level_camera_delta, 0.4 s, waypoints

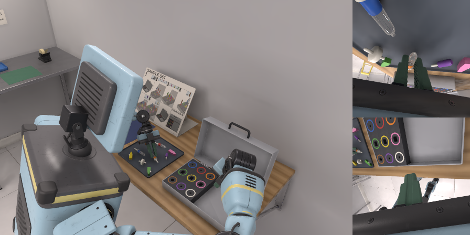R 159 807 748, -25 89 38, 68 44 -58, 0. L -115 992 1121, 27 78 -56, 90 -1 43, 12. Base. Camera 1022, 0 56 83, 100 0 0

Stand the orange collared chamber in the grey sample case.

R500499500500500500501 L554454468536517473488 B499500500
